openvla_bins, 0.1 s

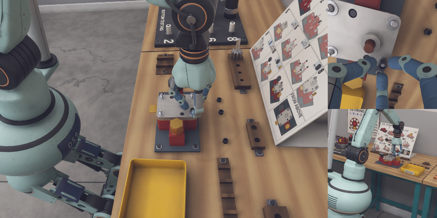R 71 -6 626, 6 68 73, 94 20 -27, 20, tips 0 -18 147, 16 9 146, -16 9 147. Base. Camera 1359, -7 -69 -72

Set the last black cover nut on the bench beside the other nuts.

128 129 129 128 129 129 37 128 128 128 128 128 128 128 128 128 128 128 128
